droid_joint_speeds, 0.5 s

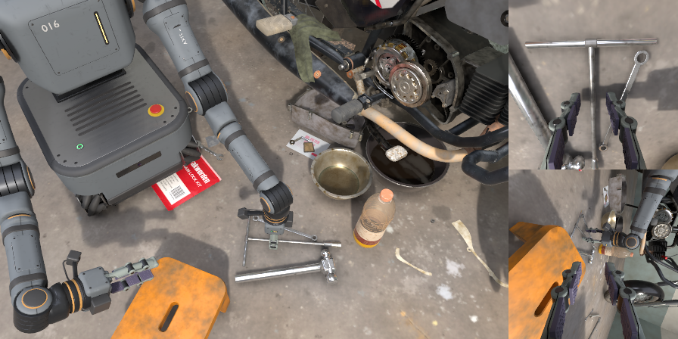R joints 31 13 66 74 -98 4, 569 -120 248, 0 88 -47, 0 47 88, 36. L joints 39 1 38 0 -77 50, 586 225 30, -1 0 -100, -77 64 1, 39. Torso joints 55. Camera 980 -93 1109, -48 31 -82, 57 82 -2

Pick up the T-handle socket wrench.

[0.00, 0.00, 0.00, 0.00, 0.00, 0.00, 0.66, 0.04, 0.00, -0.11, 0.00, 0.07, 0.00, 0.63, 0.000]
